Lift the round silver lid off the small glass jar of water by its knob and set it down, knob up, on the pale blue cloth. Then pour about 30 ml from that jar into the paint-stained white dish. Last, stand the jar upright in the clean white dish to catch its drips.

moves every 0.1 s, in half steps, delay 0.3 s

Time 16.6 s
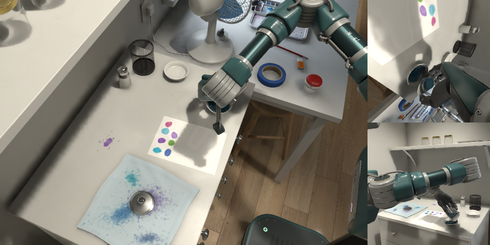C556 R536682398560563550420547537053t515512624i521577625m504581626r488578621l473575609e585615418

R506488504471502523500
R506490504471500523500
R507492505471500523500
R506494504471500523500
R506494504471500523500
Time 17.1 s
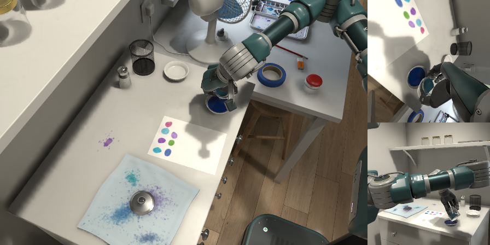C556 R536681398545584530411538526053t515512624i521577625m504581626r488578621l473575609e603617426

R506496504471500523500
R505498502473500522500
R503498501483502515500
hold
hold
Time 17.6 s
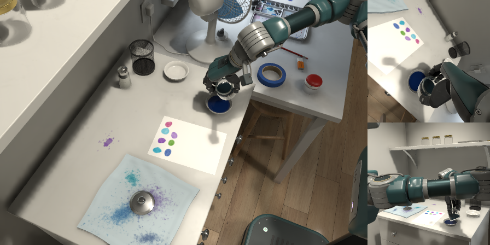C556 R537680399525597505405524517052t515512624i521577625m504581626r488578621l473575609e623622429

hold
hold
Rt500526495m500486496r500496500
hold
hold
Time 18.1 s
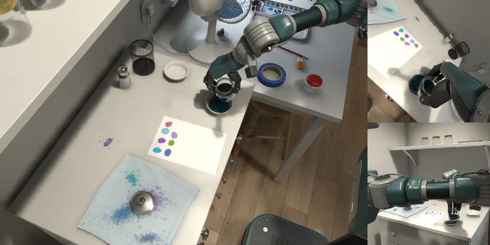C556 R537680399519598497403519516052t515512624i521577625m504581626r488578621l473575609e628623429

hold
hold
R498496501497500504500
R495494507491502509500
R489492514485506514500
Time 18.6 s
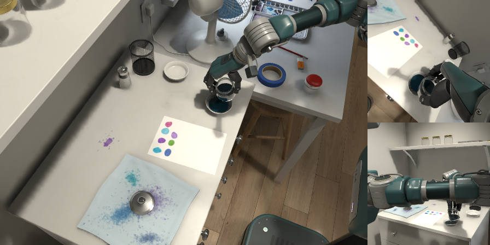C556 R537680399519598497403519516052t515512624i521577625m504581625r487578622l473575609e628623429

R483490520480510519500
R475488526478512520500
R470488533480514519500
R456490542484520517500
R443494551489528514500e477498503
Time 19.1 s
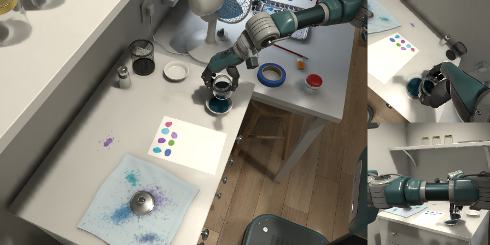C556 R534679402510599486402512518052t515512624i521577625m504581625r487578622l473575609e633624429

R435496557494530510500e462492504
R432496561496532506500
R430498562496534506500
R432500561497532508500
R438506555498526505500
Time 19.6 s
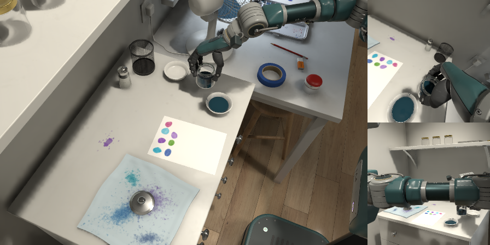C556 R518677416491596472408503539052t515512624i521577625m504581625r487578622l473575609e626624429

R445510547500520504500
R461514533501512502500
R478514518
R492506506
hold
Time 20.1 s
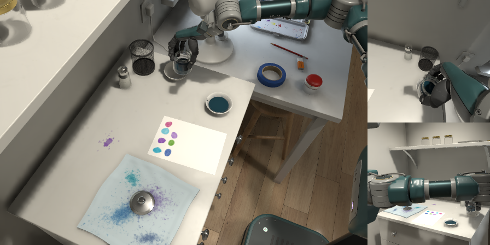C556 R501678429480594472419501559052t515512624i521577625m504581625r487578622l473575609e615625428

R501498497
hold
R500500496
R497508495
R496520493
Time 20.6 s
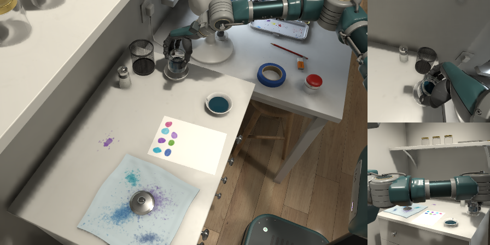C556 R498680432480594473420500561052t515512624i521577625m504581625r487578622l473575609e611626428

R497528495
R500530496
R501524497
R501516497e497502499
Re497498499
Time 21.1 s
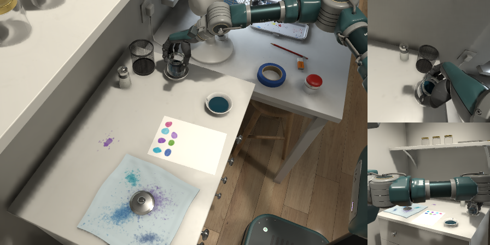C556 R497685432480594473420500561052t515512624i521577625m504581625r487578622l473575609e610628428

hold
R501504497
Rt500527495i499491498m501488497r501496499
R503504496t500521497i500493499m501491498r501497499
Rt500507500i500498500m500497500r500499500
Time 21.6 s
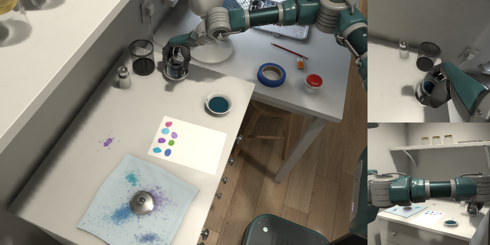C556 R497688432479594473420500561052t515512624i521576625m504581625r487578622l473575609e609628428

R503502496t500499500i500501500m500501500r500501500l500501500
Rt500499500i500501500r500502500l500502500
R503500496t500499500i500502500m500502500r500502500l500503500
R503496496t500498500i500502500m500502500r500503500l500503500
R501492497t500495500i500507500m500506500r500507500l500507500
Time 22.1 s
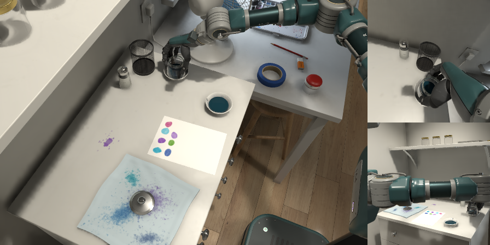C556 R497688432479594473420500561055t515510624i521577625m504582625r487578621l473575609e609628428

R501482497t500491500i500513500m500510500r500512500l500516498
R501472497t500487500i500517500m500514500r500515500l500518496
R501456497t500489500i500514500m500512500r500512500l500514495
R503440496m500506500r500508500l500507497
R507430492
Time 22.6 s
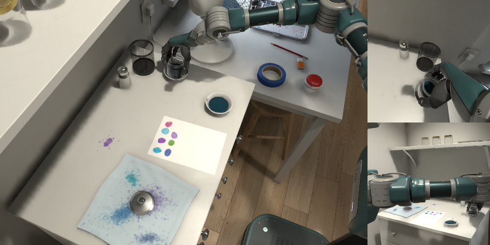C556 R497686432480594473420500561067t515505624i521585625m504588625r487586621l472585609e609627428

R515428486
R530430476
R543434465t500501500
R550442462
R547448463500500500500e545482500
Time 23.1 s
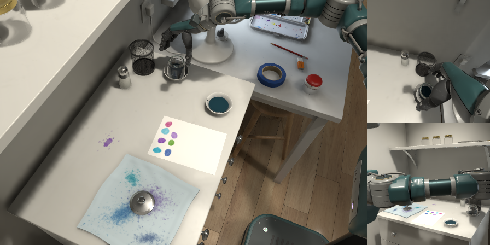C556 R498671431480594473420500561091t515494624i522599625m504599625r487599621l472599605e612623428

R535464471e533486499
R522478480e518498500
R511490490
hold
hold
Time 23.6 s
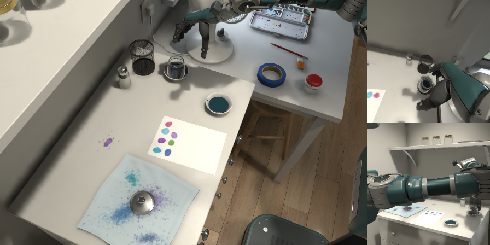C556 R511657422479594473421500561090t516495624i522599625m504599625r487599621l472599605e624619429

hold
hold
hold
hold
hold
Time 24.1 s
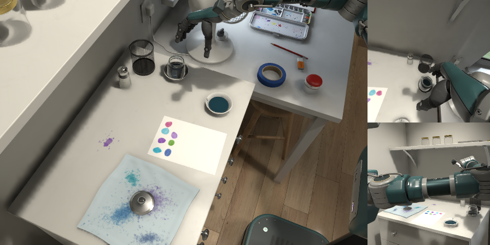C556 R511656422479594473421500561090t516495624i522599625m504599625r487599621l472599605e624619429

hold
hold
hold
hold
hold
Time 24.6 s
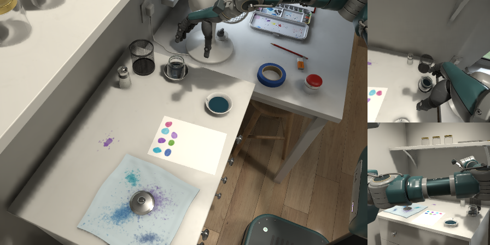C556 R511656422479594473421500561090t516495624i522599625m504599625r487599621l472599605e624619429

hold
hold
hold
hold
hold
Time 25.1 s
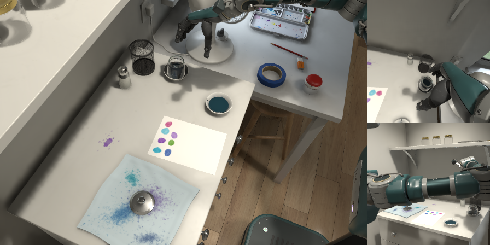C556 R511656422479594473421500561090t516495624i522599625m504599625r487599621l472599605e624619429

done
